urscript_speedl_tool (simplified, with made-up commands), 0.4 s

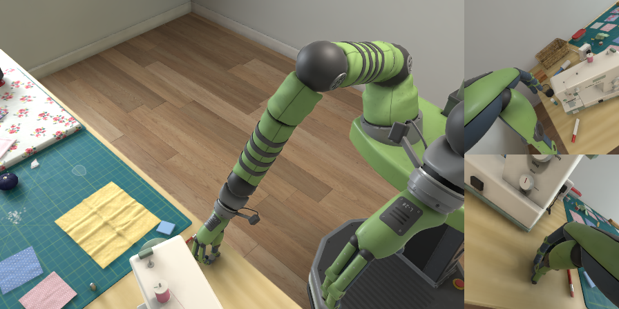R -83 1024 631, -5 100 -3, -81 -6 -59, 17, tips 15 23 147, 24 55 144, 6 55 144. L 179 538 302, 0 100 0, 82 0 58, 118, tips 15 27 141, 23 -110 144, 6 -110 144. Camera 1041, -2 70 71, 100 3 0

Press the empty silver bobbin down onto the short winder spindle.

right: speedl(in_tool([0.000, 0.000, 0.000, 0.00, 0.00, 0.00]), a=5)
right: rq_move(253)
right: set_thumb([0.002, 0.023, 0.000])
right: set_index([-0.003, -0.013, -0.005])
right: set_middle([0.000, -0.007, -0.003])
left: speedl(in_tool([0.000, 0.000, 0.000, 0.00, 0.00, 0.00]), a=5)
left: rq_move(0)
left: set_thumb([0.000, 0.000, 0.000])
left: set_index([0.000, 0.000, 0.000])
left: set_middle([0.000, 0.000, 0.000])
